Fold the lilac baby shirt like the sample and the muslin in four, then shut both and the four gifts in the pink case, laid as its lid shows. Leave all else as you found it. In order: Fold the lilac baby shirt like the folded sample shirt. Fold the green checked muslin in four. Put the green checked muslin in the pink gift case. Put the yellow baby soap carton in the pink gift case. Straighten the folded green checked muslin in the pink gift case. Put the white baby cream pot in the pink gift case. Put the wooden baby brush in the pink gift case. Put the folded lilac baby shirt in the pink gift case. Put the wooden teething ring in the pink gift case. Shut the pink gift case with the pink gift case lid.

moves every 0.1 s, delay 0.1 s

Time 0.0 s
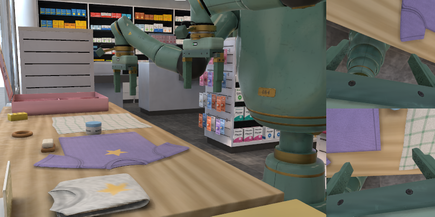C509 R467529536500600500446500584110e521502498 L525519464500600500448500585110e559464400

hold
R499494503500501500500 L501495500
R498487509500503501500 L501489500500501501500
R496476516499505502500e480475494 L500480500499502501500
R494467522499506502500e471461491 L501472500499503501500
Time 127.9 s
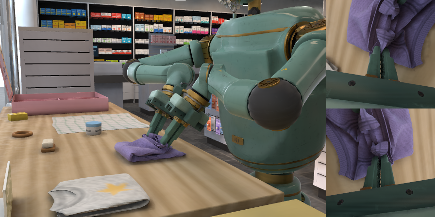C509 R492557486458581459421446473004e473510568 L501556466442581498575554539004e549518397

hold
R501499501501500499510 L501499501500500499510
R502498501502500497523 L502498501501500497523
R504498501502499495500 L503498502502500495500
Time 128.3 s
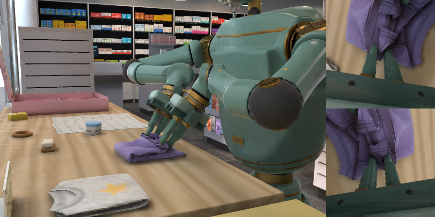C509 R492556486459582460420447472026e473510568 L501556466443582498575553539026e549518397

R505498502502499494503 L504499502503501494503
R506499503503499493500 L506499503503501493500
R507499503504499492500 L508499503503501492500
R508499503504499491500 L509499504504501491500
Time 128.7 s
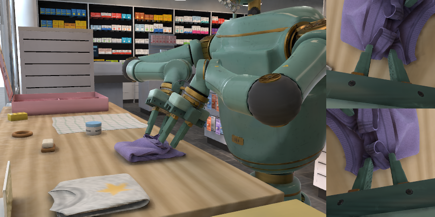C509 R494556487468587463416456469030e472508569 L503555467451587502580544540030e549516397

R510500504504499490500 L510500504504501490500
R511499505504499490500 L511499505504501490500
R511498505504499490500 L511498505504501490500
R511497504504499491500 L510497505504501490500
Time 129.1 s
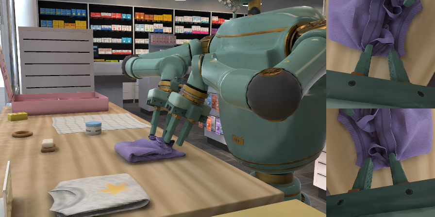C509 R498556489481593468411470466030e472506569 L507555469463593508586531541030e548514396

R510495504504499491500 L510495504504501491500
R508489505504499491500 L509489502504501492500
R504481507503499492500 L508482498504501492500
R499475508503499492500 L504475494503501492500
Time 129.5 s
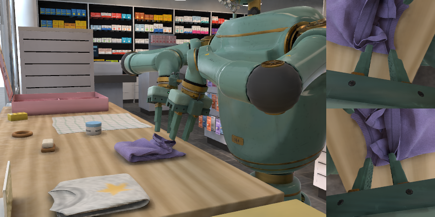C509 R502551491494596474408485463030e471501571 L511551470477596514590515541030e548508394

R494472508503499492500 L501472489503501492500
R489473509503499492500 L498473486503501492500
R487476508503499493500 L497476484503501493500e507486492
R491485505502499496500 L498485490502501496500
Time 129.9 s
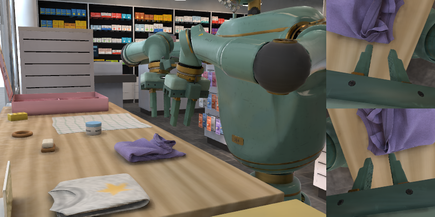C509 R498542495504597478408495461030e471494575 L511541465487597518591505540030e549501391

hold
hold
R500500500 L500500500
R499500500500500500497 L499500500500500500497
R496503497501500500500 L495502500500500499500
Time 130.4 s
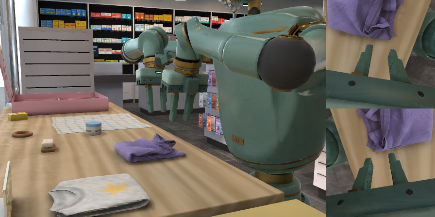C509 R497539495507598479408498461030e471492576 L510539463489598519592502539028e550500390

R493505492501500500493 L489505500499500499495
R488509487502500499500 L482509500499500498500
R484511483502500499495 L476511501499500498495
R482512482502500499500 L474512501499500498500
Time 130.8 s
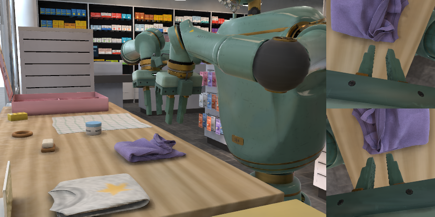C509 R493542491508598481408500460016e470494571 L505541463492598519592500539016e546502394

R482513482502500499496 L474513501499500498496
R484516483502500499500 L477516501500500498500
R486520486 L481520500500500499500
R491524491 L488525500
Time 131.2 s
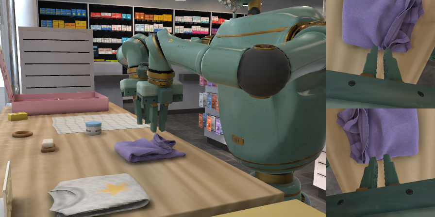C509 R486549484510598485408503460013e471499564 L494548464496598518592497539013e542506399

R497526496500500500500e503522497 L495526501
R499523500 L499523500
R500518500 L500518500500500500500
R500513500 L501513500500500500497
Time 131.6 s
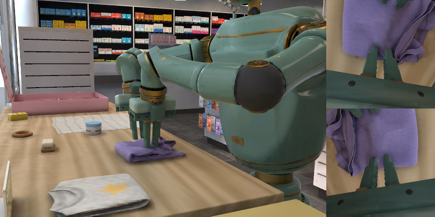C509 R484558482511598485408504460013e471505563 L492557464496598518592497539013e542511400

R501511500 L501511501
R501507501500500501497 L501508500500500500503
R501505501500500501509 L501506500
R500503500500500500500
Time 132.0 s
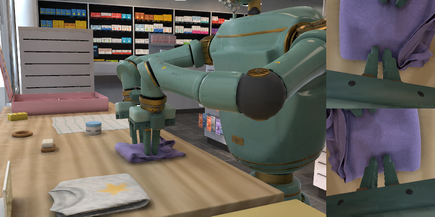C509 R484563482509598485408503460011e472508563 L492562464496598518592497539012e543515401

hold
hold
hold
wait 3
R502501501502500496504 L501502500501500496504
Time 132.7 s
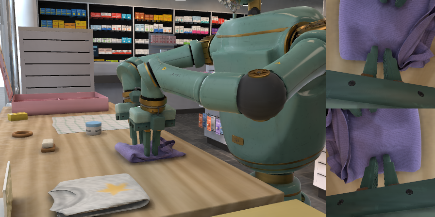C509 R484563482510598485408503460012e472508563 L492562464496598518592497539012e543515401

R503501501503499493514 L502502501503501493514
R504501501502499495500 L504501502
R504501502501500498513 L505501502500500498513
R506501503500500501500 L507501503499500500500
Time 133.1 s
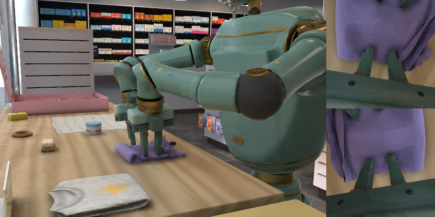C509 R485563482516598487409509460025e472508562 L492562464502598521592491538026e542514401

R507501503499500502512 L507502503499500501512e504505499
R508501503 L508502503500500502500
R507501503500500501512 L507502503499499502512
R507501503500501502500 L507502503499499501500
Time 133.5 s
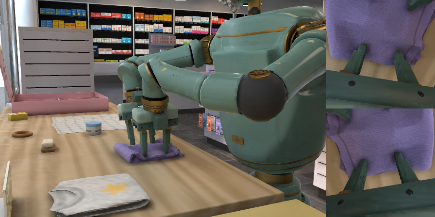C509 R487563483514598486409507460050e472508564 L495562465499598520592493538050e544515401

R507501504499501502511 L507501503499500501511
R507501504499500501500 L508501503499500501500
R507502503500500501509 L508502503499500501509
R507501502500500501500 L507502503
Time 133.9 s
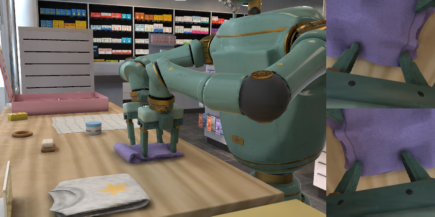C509 R490563485511598485408504460073e472508565 L498562466496598518592496539073e544515400

R506501502500500501506 L506502502500500500506
R505501502 L505501502500500500500
R504501502500500500500 L504501502
R503501501 L503501501500500500500
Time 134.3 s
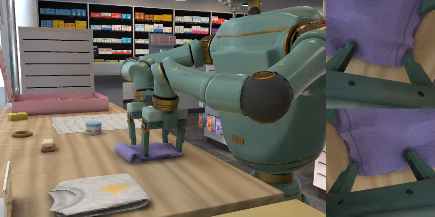C509 R492563486509598485408502460088e472508566 L500562467495598517592498539088e545515399

hold
L502501501
hold
hold
hold
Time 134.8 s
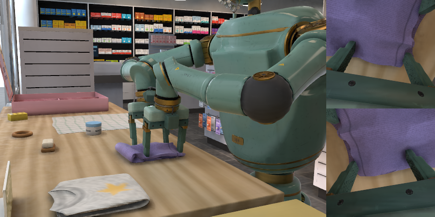C509 R492563486509598484408502460088e472508566 L500562467494598517592499539088e545516399

R501494500 L501495500
R501485501 L501488500
R500475502500500500503 L501479500
R499468504 L501473499
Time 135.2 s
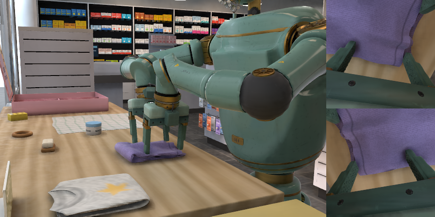C509 R492558486509598484408502460091e471504566 L500558467495598517592498539088e544512399

R495467509501500501500 L501470497499500499500
R492470514502500501500 L501470494498500499500
R490471518503500501500 L500470492497500499500
R489472520503500502500 L501471490497500500500
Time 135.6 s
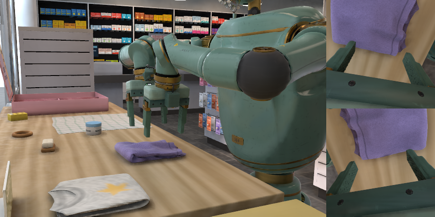C509 R489545491507599487408501460091e470494570 L501545465495599515592499539088e543502397

R489473521503500502500 L501472489497500500500
R489475520503500502500 L502473490497500499500e500479497
R490479517 L501477492497500499500
R493485512 L501484494
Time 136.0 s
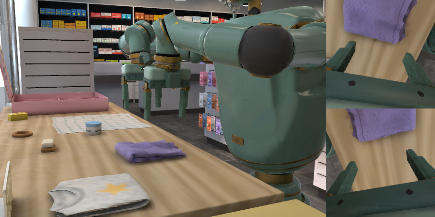C509 R484534499504599490408500461091e471486577 L501535461496599510592500539088e543493395

R497491506501500501500 L501491496
L500497499499500500500
L500500500
hold
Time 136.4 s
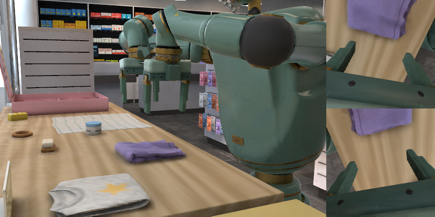C509 R483532501503600491408500461091e471484578 L501533460496599509592500539088e543490395

hold
B500496500
B500490500
B500482500
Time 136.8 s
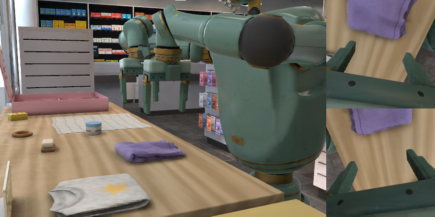C509 R483532502503600491408500460091e471484580 L500533461496599509592500539088e542490397

B500475500
R500500502 B500468501
B500462501
B500455501
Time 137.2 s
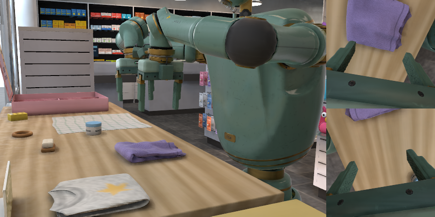C509 R479532512503600491408500460091e467484588 L496533471496599509592500539088e539490405

B500449501
B500445501
B500441501
B500437501
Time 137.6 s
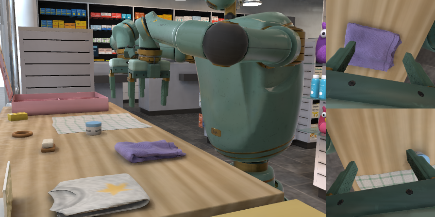C509 R469532535503600491408500460091e456484612 L487533493496599509592500539088e529490430

B500435501
B500433501
B500432501
B500433501
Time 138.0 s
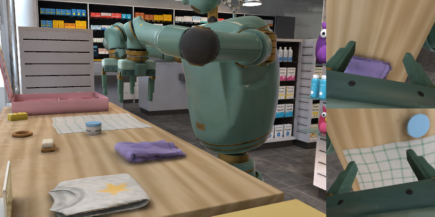C509 R458532560504600491408500460091e445484637 L476533519496600509592500540088e518490455

B500433501
B500437500
B500438501
B500443501
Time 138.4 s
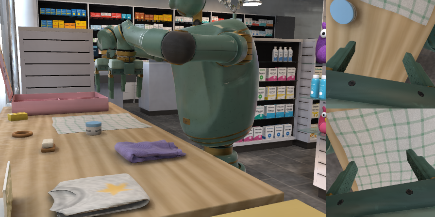C509 R448532582504600491408500460091e437484656 L466533541496600509592500540088e510490474

B500447501
B500452500
B500457500
B500464501
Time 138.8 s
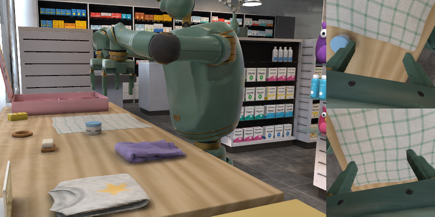C509 R439532602504600491409500460091e427484676 L457533560496600509592500540088e501490494

B500471501
B500478500
B500486500
B500493500
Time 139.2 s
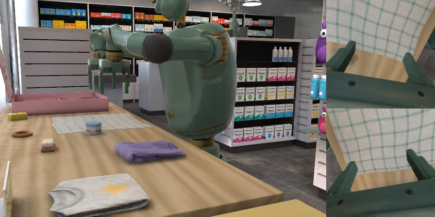C509 R435532612504599491409500459091e422484688 L453533571496600509592500540088e496490506

hold
hold
hold
hold
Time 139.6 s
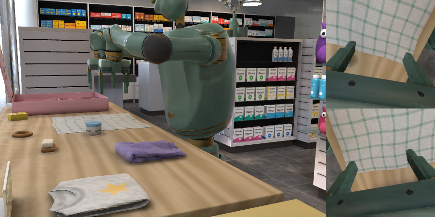C509 R434532613504600491409500459091e421484690 L453533571496600509592500540088e495490508

R496500498500504500497 L502501503500496500500
R491501496500508500491 L504502505500492499494
R484502494501513500500 L505503508500488499500
R480503492501516500495 L506504510499485499496
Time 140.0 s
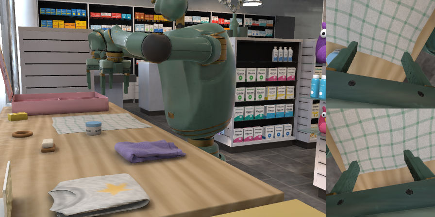C509 R432533611503600491406500467082e421484689 L453533573496600509588499547082e495490508

R478503491501518499500 L507505512499483499500
R478504491501519499495 L508506512500483498495
R478503492500518500500 L508505512500483498500
R478503491500518500495 L508505512500483498495
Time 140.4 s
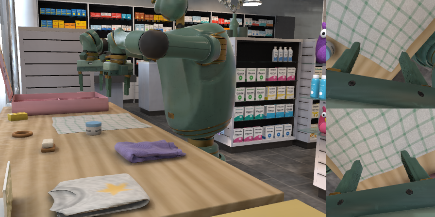C509 R421535607502600492400501496072e421483684 L457536578496600506572498569073e492486511

R479504491501519500500 L508505512500483499500
R480504490501519500495 L507505512500483499495
R481504489500518501500 L507505512500483498500
R482504488500518501496 L507505513500483498496e492496510
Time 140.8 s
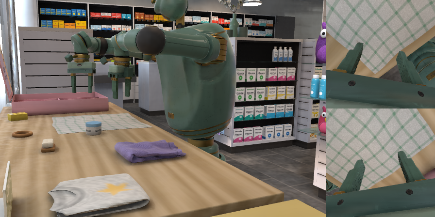C509 R413537603500600493402502520062e421483681 L459538582497600505555497584063e490484513

R484505487500518500500 L507505514500483499500e492497510
R486505485500518500495 L507506513500483499496e492497510
R487506484500518501500 L506505513500483499500e493495509
R488506484500518501497 L506505513499483499495e492494511
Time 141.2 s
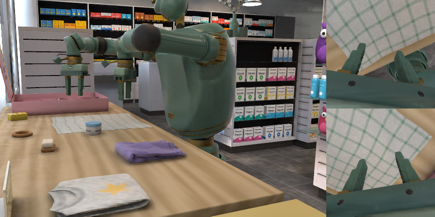C509 R407539597499600494411501545053e421483674 L462541588498600504532497595055e487482517

R489506484500518501500 L506505514499483499500
R490507483499518500496 L506506514500483499496
R491507481499519501500 L505505514500483499500
R492508481499519501496 L506505514500483499496
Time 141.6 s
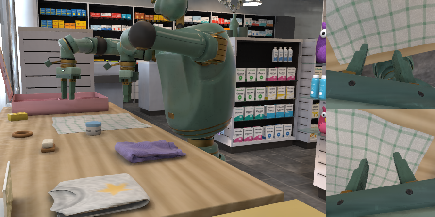C509 R401543589496600495428501570046e422483663 L464544594499600502504498600046e483479523

R492507481499518501500 L506505515500483499500
R492508481499518501496 L506506515499483499496
R492508482500518501500 L505505515499483500500
R493507482500518501500 L505505514500484500500
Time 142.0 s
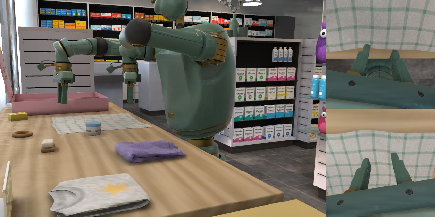C509 R398546582494600496446500584038e423484655 L466546600499600501482499598038e480477529

R494506485499515501500 L504504512500486499500
R496504489499510501500 L503503508500490499500
R498502495500505500500 L502501505500495500500
R500500498500502500497
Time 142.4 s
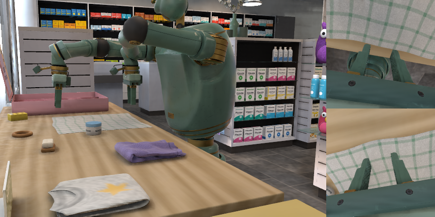C509 R396548576493600497464500593038e427486645 L468548604500600500464500593038e477474535

R500499500500500500497
R500499500500500500497 L501500500500500500500
hold
hold
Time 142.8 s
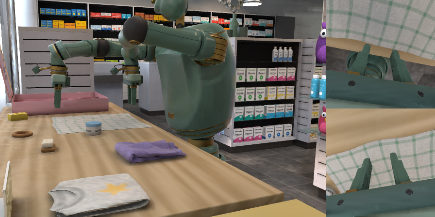C509 R396548576493600497464500593035e427486645 L468548604500600500464500593038e477474535

hold
R500504500 L500504501e499506499
R500510500 L501510500e498511500
R500518500 L502517500e497516501
R500522499 L502521500
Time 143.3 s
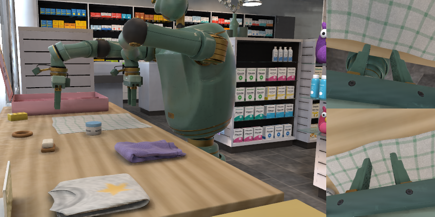C509 R396551576493600497464500593035e427488645 L468551604500600500464500593038e477479534

R500523499 L502523500
R500523499 L502523500
R499519499 L502519500
R499514500 L501514500
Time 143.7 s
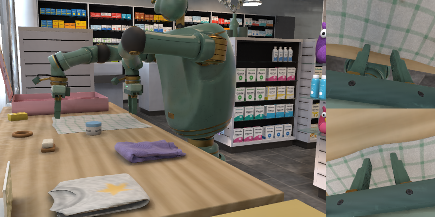C509 R395560576493600497464500593035e428493643 L468559604500600500464500593038e476484535

R500509500 L501509500
R501507500 L500507500
R501505500 L500505500
R500503500 L501504500
